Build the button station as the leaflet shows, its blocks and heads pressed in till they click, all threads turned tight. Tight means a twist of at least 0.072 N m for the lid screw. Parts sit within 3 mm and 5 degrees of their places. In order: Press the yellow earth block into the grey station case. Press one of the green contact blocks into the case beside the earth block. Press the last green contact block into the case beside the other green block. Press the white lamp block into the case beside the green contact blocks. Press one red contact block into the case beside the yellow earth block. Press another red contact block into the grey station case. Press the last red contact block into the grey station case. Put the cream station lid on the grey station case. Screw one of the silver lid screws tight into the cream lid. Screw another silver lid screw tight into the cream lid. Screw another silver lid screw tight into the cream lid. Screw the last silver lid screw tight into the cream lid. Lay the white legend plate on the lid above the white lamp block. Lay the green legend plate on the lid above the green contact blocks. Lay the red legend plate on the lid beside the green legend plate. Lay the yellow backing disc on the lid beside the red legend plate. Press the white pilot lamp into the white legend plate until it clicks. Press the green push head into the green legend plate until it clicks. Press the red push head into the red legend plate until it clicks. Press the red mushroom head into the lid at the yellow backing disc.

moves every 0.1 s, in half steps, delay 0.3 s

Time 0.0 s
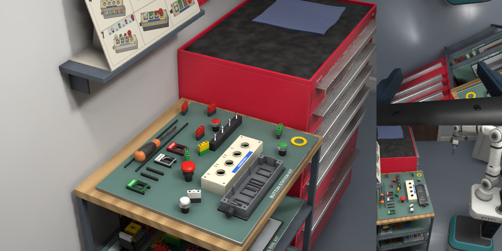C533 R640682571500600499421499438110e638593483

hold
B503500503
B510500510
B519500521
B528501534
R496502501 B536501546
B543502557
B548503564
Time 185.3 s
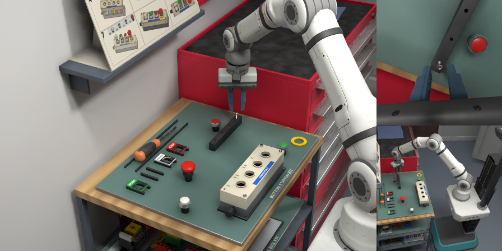C533 R528733631500600500400500500022e563624560

R500520500
R500506500500500500500
hold
hold
hold
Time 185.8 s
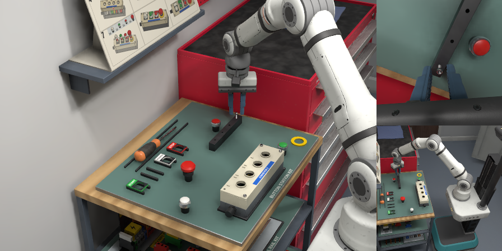C533 R528737631500600499400500501012e563626562

R500496500
R500480500
R500462500
R501448494500494500500
R500446486500484500500
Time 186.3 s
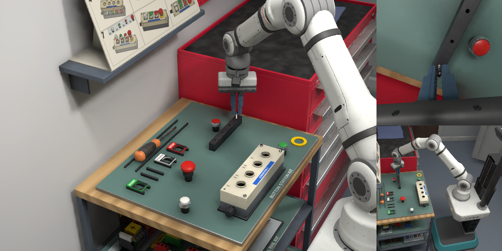C533 R528735631500600500400500501007e563625561

R495458461500456500500
R492476437500426500500
R488488420500406500500
R488492414500398498500
R489494412500394498500
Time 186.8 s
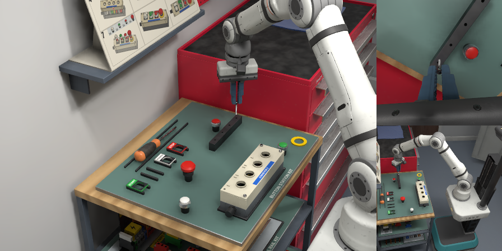C533 R527724623500600500405500470007e565616553

R489494410498394500500
R489492412498394500500
R487492412500394500500
R487492412500396500500
R489494412500396498500
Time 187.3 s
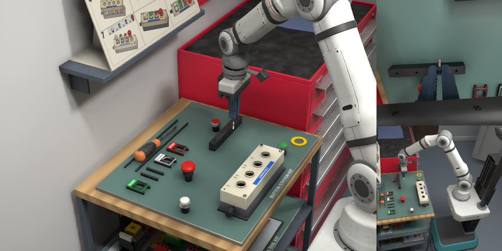C533 R524722600500600500471500404007e566607538

R489494412500394498500
R489492412500394500500
R489492412498394500500
R489492412498394500500
R487494412500394500500
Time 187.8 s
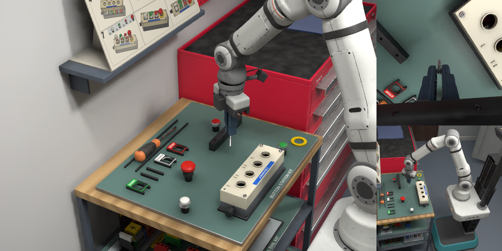C533 R521720576500600501563501422007e569600524

R489492412500396500500
R489492412500396500500
R489492412500396500500
R489494412498396500500
R490494420498404500500
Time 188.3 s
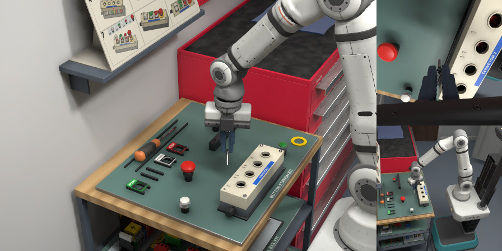C533 R518718553500600500600500508007e573595512

R491496440500428500500
R495496461500452500500
R496498481498476500500
R499500494
R500500500
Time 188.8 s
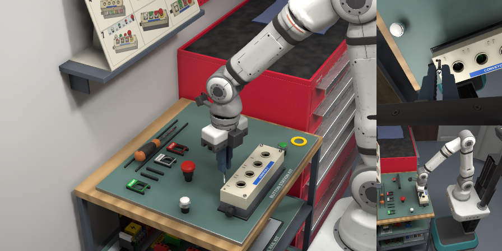C533 R516717534500600500567500574007e576594504

hold
hold
R502508502502500500500
R501516504
R502518502
R500514502
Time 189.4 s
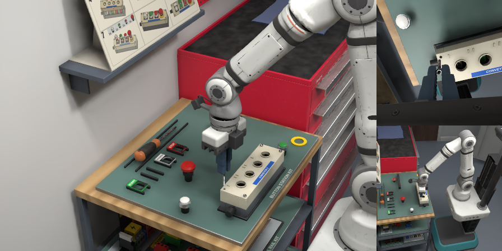C533 R516717534500600500565500576007e576594504

R500514500
R500514500
hold
R500502500
hold
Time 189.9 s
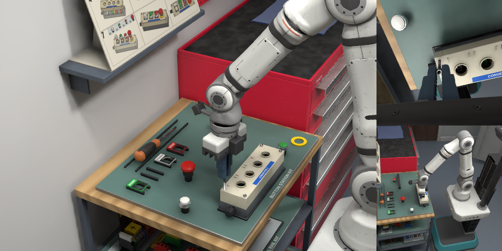C533 R516722534500600500565500576007e573595506

hold
R502512500
R502522498
R502528498
R500526500
R500520500
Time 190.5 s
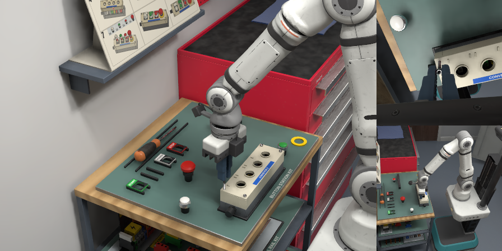C533 R517724534500600500565500576007e571595507

R500514500
R500508500
R500508500
R500508500
R500508500500508500500
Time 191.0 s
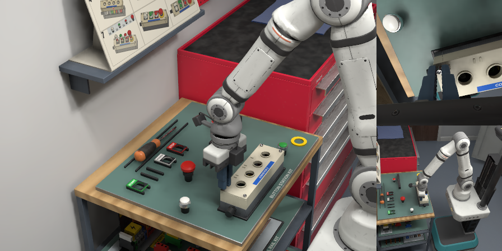C533 R517729534500600500565500576007e567596509

R500506500500546500500
R500506500500588500500
R500506500500608500500
R500506500500612502500
R500506500500614502500
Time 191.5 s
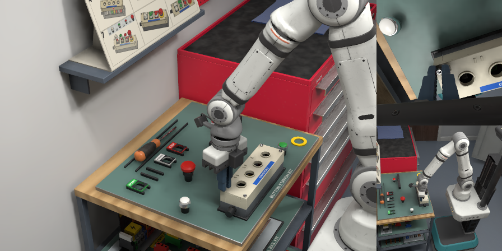C533 R517730534500600500580500560007e566597509

R500506500500614502500
R500506500498614502500
R500506500498614502500
R500506500498614502500
R500506500500614500500
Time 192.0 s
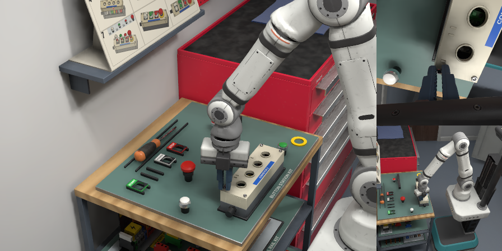C533 R517730534500600501592501462007e567597509

R500506500500614500500
R500506500500614502500
R500506500498614502500
R500506502498614502500
R500506502500614502500
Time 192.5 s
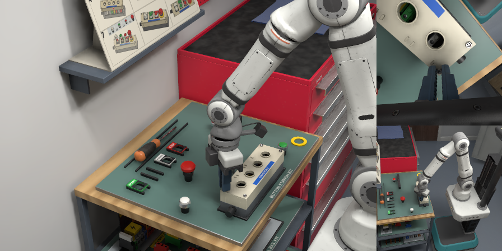C533 R517730534500600501514501401007e567597509

R500506502500614502500
R500506502500614502500
R500506502498614502500
R500506502498614502500
R500506502500614502500
